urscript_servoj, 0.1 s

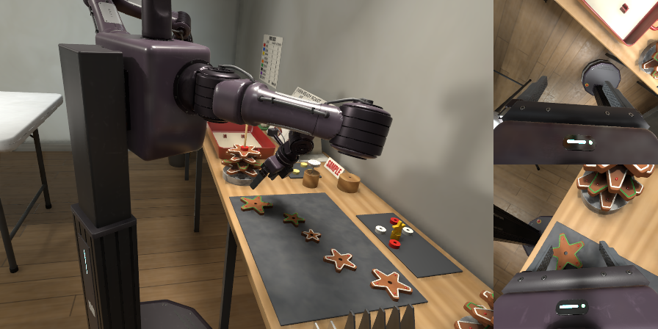R joints 87 74 -103 128 -53 11 -132, 351 -146 90, -4 54 -84, 100 9 1, 91. L joints -2 129 2 117 -70 34 127, 384 403 255, 0 0 -100, 5 -100 0, 110. Torso joints 768. Base. Camera -368 -758 555, 66 64 -40, 72 -68 10
servoj([1.5178, 1.2862, -1.8038, 2.2266, -0.9258, 0.1977, -2.3084]) # right
rq_move(44) # right
servoj([-0.0270, 2.2432, 0.0375, 2.0351, -1.2303, 0.5898, 2.2086]) # left
rq_move(0) # left
set_torso([0.768])
set_base([0.000, 0.000, 0.0000])

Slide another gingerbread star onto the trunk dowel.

servoj([1.4961, 1.3113, -1.8399, 2.1883, -0.9883, 0.1953, -2.4939]) # right
servoj([-0.0300, 2.2439, 0.0389, 2.0334, -1.2295, 0.5899, 2.2087]) # left
set_base([0.000, 0.000, -0.0002])
